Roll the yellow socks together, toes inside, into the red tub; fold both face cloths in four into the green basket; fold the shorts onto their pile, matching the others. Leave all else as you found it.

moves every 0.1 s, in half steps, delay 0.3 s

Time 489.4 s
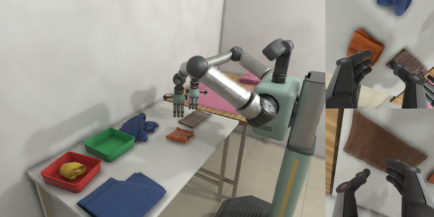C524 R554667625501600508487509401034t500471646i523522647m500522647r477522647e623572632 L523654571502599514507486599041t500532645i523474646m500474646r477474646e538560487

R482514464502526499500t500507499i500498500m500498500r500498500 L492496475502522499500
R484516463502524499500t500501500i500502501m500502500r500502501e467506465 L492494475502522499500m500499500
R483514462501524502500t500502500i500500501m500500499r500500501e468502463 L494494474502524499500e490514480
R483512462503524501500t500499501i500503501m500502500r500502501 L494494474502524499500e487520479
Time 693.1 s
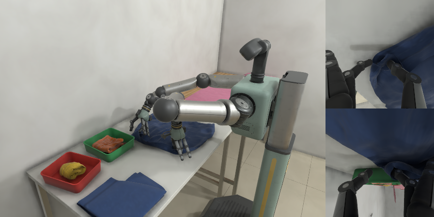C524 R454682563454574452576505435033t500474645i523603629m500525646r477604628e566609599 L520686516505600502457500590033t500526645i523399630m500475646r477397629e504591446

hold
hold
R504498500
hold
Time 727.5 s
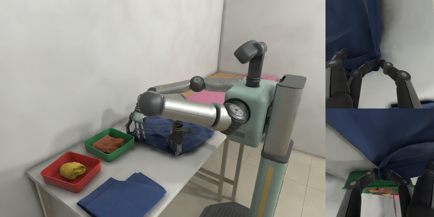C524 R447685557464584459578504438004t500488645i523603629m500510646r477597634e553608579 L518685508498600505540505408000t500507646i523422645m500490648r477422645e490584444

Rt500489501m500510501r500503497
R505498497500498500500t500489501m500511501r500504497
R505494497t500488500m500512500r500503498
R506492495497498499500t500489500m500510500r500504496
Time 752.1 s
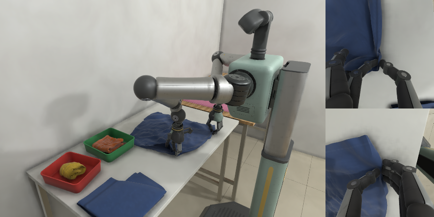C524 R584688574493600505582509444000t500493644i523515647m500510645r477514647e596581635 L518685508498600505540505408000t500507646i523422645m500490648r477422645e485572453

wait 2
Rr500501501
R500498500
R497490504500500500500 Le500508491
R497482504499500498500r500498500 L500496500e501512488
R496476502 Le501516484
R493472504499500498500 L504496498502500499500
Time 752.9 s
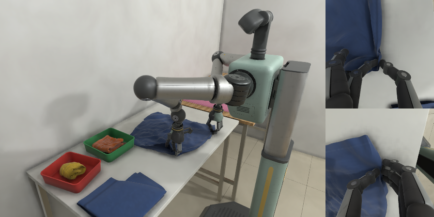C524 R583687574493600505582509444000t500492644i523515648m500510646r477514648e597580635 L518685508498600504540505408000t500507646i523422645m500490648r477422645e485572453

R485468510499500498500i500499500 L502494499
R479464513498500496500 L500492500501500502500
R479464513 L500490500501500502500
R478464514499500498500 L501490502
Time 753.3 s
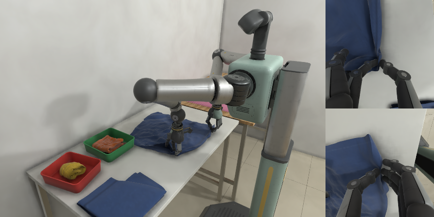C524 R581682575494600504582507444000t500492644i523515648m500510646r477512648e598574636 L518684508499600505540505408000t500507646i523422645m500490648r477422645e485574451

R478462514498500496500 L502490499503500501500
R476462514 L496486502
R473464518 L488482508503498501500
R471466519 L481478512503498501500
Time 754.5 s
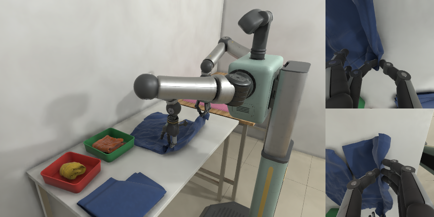C524 R564660586497600502583503444000t500492644i523515648m500510646r477512648e605557637 L510675512496599509541510409000t500507646i523422645m500490648r477422645e486568446

hold
hold
L501500497
hold
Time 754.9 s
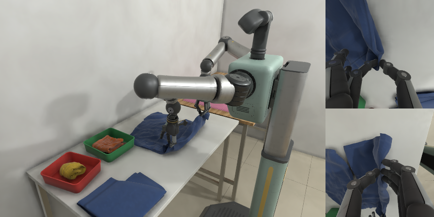C524 R564660586497600502583504444000t500492644i523515648m500510646r477512648e605557637 L510674512496599509541510409000t500507646i523422645m500490648r477422645e486568446

hold
hold
hold
hold
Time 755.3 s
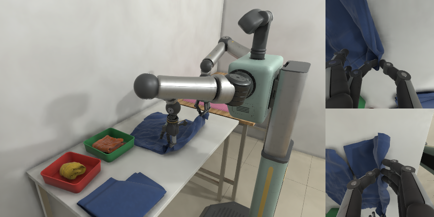C524 R564660586497600502583504444000t500492644i523515648m500510646r477512648e605557637 L510675512496599509541510409000t500507646i523422645m500490648r477422645e486568446

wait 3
R485482510501500502500 L488484508501498502500
R470468520 L473470518500498504500
R463460523501500502500 L468466521500498504500
R463462523501500502500 L470466520499498503500
R464460523501500502500 L468466521500496504500
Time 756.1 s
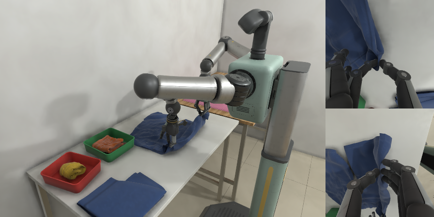C524 R561658588496600502582504444000t500492644i523515648m500510646r477512648e606555637 L508672513495599510542511410000t500507646i523422645m500490648r477422645e486566446

R466462522502500504500 L469468518500496504500
R464462523e498466487 L470466520500498504500
R464462523e495454480 L470466520500498504500
R464464523504500503500e490464480 L469472518498496505500
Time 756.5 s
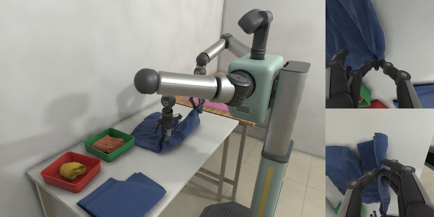C524 R554651592496600503582505444000t500492644i523515648m500510646r477512648e607552636 L502666517493599509543512411000t500507646i523422645m500490648r477422645e487563448

R463466521504500504500e492480488 L469478518498496505500
R463468523503500505500e493486490 L470478520500496504500
R464470523502500504500 L470476520500496504500
R466468522502500504500 L471476519498496505500
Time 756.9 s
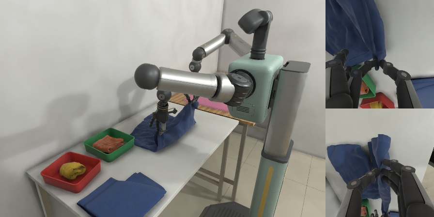C524 R546643597494600504582507444000t500492644i523515648m500510646r477512648e606544633 L494660522489599509545513411000t500507646i523422645m500490648r477422645e487559450

R465470520503500505500 L473480518498496505500
R467480519504500504500 L473488518501496506500
R473492518504500504500 L477496516501496506500
R475498517 L477500516498496505500
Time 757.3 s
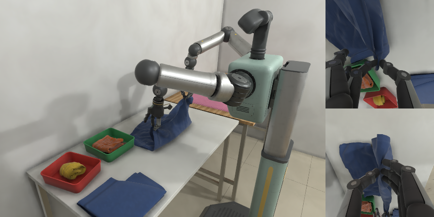C524 R536636603490599506582511444000t500492644i523515648m500510646r477512648e605540631 L486655527485599507547513413000t500507646i523422645m500490648r477422645e487556455

R475500517503500505500 L477500516498496505500e499496525
R473500518503500505500 L479500515500498504500e501496524
R474500515503500505500 L479502515500498504500
R471510517504500504500 L475510517499496507500
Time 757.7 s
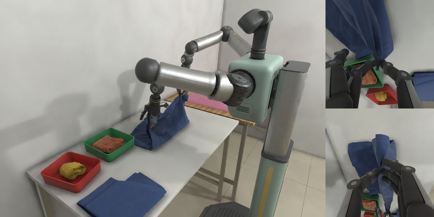C524 R530634607488599508582514444000t500492644i523515648m500510646r477512648e603540630 L481654530482598507549515414000t500507646i523422645m500490648r477422645e487556458

R471522519504500504500 L475522517499496507500
R470530520503500505500 L475526517498496505500
R468530521503500505500 L473526518499494507500
R470530520504500504500 L475526517499494507500
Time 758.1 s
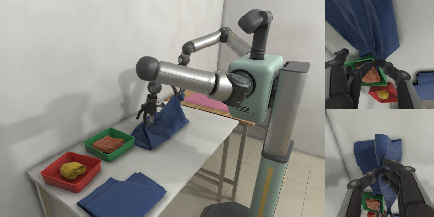C524 R523635611485598510581519445000t500492644i523515648m500510646r477512648e600542629 L475655534478597505550516415000t500507646i523422645m500490648r477422645e487555463

R469528518504500507500 L475526517501496506500
R469528518504500507500 L475526517501496506500
R469528518 L475526517499496507500
R471532519504500504500 L477526516498496505500e503514537
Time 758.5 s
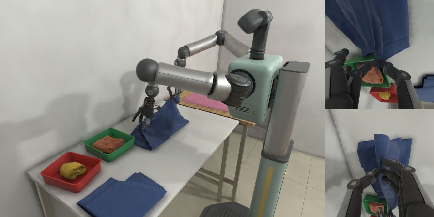C524 R515643616481597513581523445000t500492644i523515648m500510646r477512648e594548628 L468662538473596503553518417000t500507646i523422645m500490648r477422645e486560471

R471534519505500506500 L480524514498496505500
R473532518503500505500 L481524512
R472532516503500505500 L481524512500498504500
R472532516504500507500 L479524513498496505500
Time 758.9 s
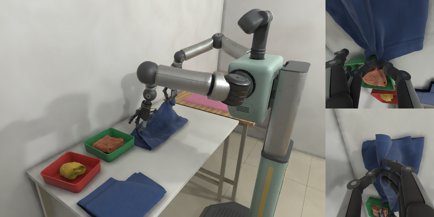C524 R507651621478596516580527446000t500492644i523515648m500510646r477512648e589553627 L462669542469595501555519419000t500507646i523422645m500490648r477422645e487564478

R471534517504500507500 L482526514498496505500
R471534519503500505500 L482524514500498504500
R473534518504500504500 L483524511500498504500
R472532516504500504500 L486516507500498504500
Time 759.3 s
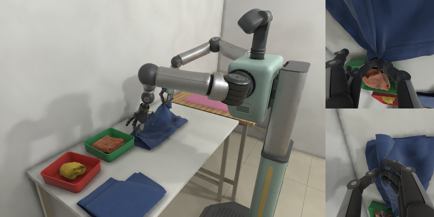C524 R501657624474595517579531446000t500492644i523515648m500510646r477512648e586557626 L458674545466594500556520419000t500507646i523422645m500490648r477422645e487567482

R474530515503500505500 L494510505499498503500
R478530514503500505500 L495506503
R478532514503500505500 L496506502
R476532514503500505500 L497506504
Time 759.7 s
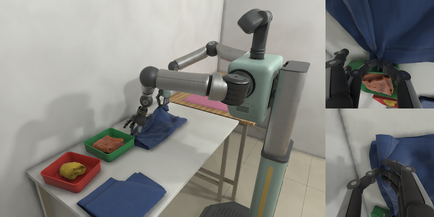C524 R494666629471594520577535447000t500492644i523515648m500510646r477512648e581565623 L454679548463593498557521420000t500507646i523422645m500490648r477422645e488572487

R476532514 L496506504499500503500
R476530514504500503500 L496506504
R478528514504500504500 L496504502
R488516506
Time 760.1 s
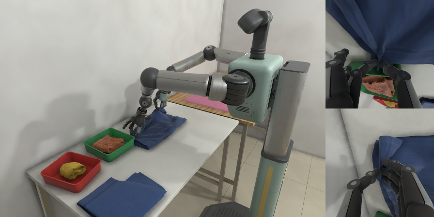C524 R489673632468592521576538448000t500492644i523515648m500510646r477512648e578570622 L453681548463593498557521421000t500507646i523422645m500490648r477422645e488573488

R498502501 L502498499
hold
hold
hold
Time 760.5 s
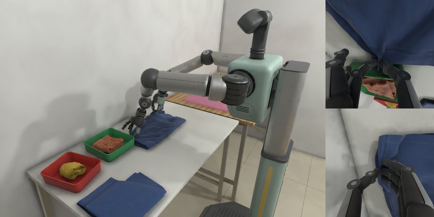C524 R484679635466591523576541449000t500492644i523515648m500510646r477512648e574576618 L452682549462593498557521420000t500507646i523422645m500490648r477422645e489574489

hold
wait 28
R494506505 L495502503
R485512510 L488504506
R483514511 L487506509
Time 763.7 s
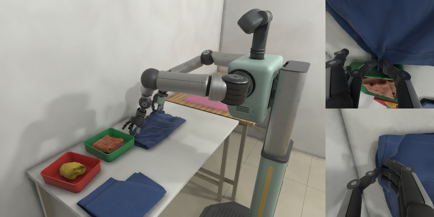C524 R484679635466591523575541449000t500492644i523515648m500510646r477512648e575576618 L452682549462593498557521420000t500507646i523422645m500490648r477422645e489574490

R483510511 L488508508
R487508509 L492506506
R492504506 L493504504
R496504504 L495502503
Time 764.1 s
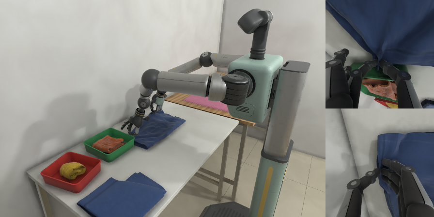C524 R481682637467591523576541449000t500492644i523515648m500510646r477512648e571580614 L449684551462593497557521420000t500507646i523422645m500490648r477422645e490576492

R496504504 L497502504
R497502504 L499502503
L500500500
hold
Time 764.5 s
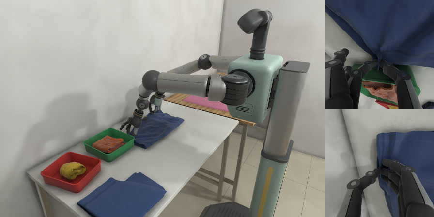C524 R478683638466591523576541449000t500492644i523515648m500510646r477512648e570582612 L447685552462593498557521420000t500507646i523422645m500490648r477422645e490577493

hold
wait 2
Rt500487500
hold
Rt500486501
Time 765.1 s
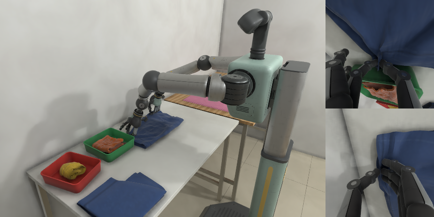C524 R478684639466591523575541449000t500492644i523515648m500510646r477512648e569583611 L447685552462593498557521420000t500507646i523422645m500490648r477422645e490577493

Rt500484501
Rt500486501
Rm500499500
hold
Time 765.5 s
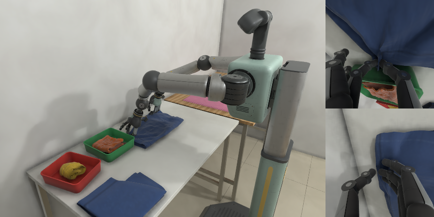C524 R477684639466591523575541449006t500480644i523515648m500504643r477512648e569583611 L447685552462593498557521420000t500507646i523422645m500490648r477422645e490577493

hold
hold
hold
hold
hold
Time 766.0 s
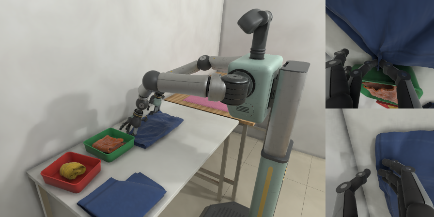C524 R478684639466591523575541449017t500468645i523515648m500502643r477512648e569583611 L447685552462593498557521420000t500507646i523422645m500490648r477422645e490577493

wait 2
Lt500477486i500498499m500536477r500498499
R501496502 L500498500t500492494i500488494m500518489r500488494
R499494503 Lt500510498i500484491m500496497r500484491
Lt500516499i500481488m500487499r500479486
R500496500 L500498500t500518500i500484489m500485500
R500494500 Lr500492493
R501492502 L500498500t500506500m500495500r500496496
R501488502 L500498500t500501500
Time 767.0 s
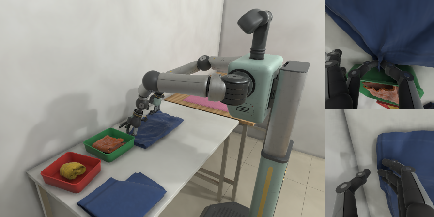C524 R477683639466591523576541449017t500468645i523515648m500502643r477512648e569583611 L446685552462593498557521420007t500513644i523408637m500488645r477407637e490577494

R500486500 L501492502m500501500
R500486500 L499486503
R500486500 L497484504
R502484499 L499482503
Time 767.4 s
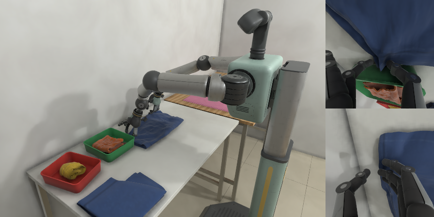C524 R476682640466591523576541449017t500468645i523515648m500502643r477512648e568582610 L446685553462593498557521420030t500525645i523397629m500477646r477398630e490577494

R509474491499500498500 L504468500501500497500
R519462484496500496500 L512452496503502496500
R523456479496500496500 L515446495503502496500
R522454478497500495500 L516446496504500496500
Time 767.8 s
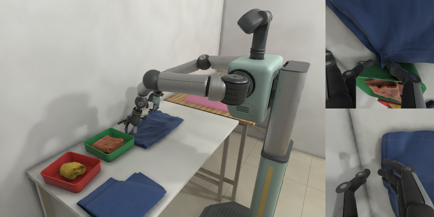C524 R475679640466591523576541449017t500468645i523515648m500502643r477512648e568581610 L445683553462593498557521420029t500524645i523397629m500478646r477398629e490576494

R520458478497500495500 L514450497504500494500
R519460479496500496500 L512452496502502495500
R513476487 L507470496501502497500
R507490496499500498500 L504488498
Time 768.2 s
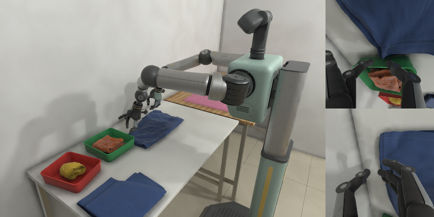C524 R480670636470593521577537448017t500468645i523515648m500502643r477512648e571572615 L448671553466594501557521421029t500524645i523397629m500478646r477398629e489568488

hold
L503498501
hold
hold
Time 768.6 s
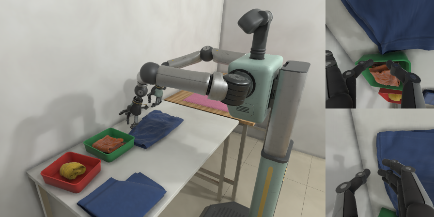C524 R482665633471594519578535447017t500468645i523515648m500502643r477512648e572569615 L449666553467595502557521420029t500524645i523397629m500478646r477398629e488566486

hold
L504496498
hold
hold
hold
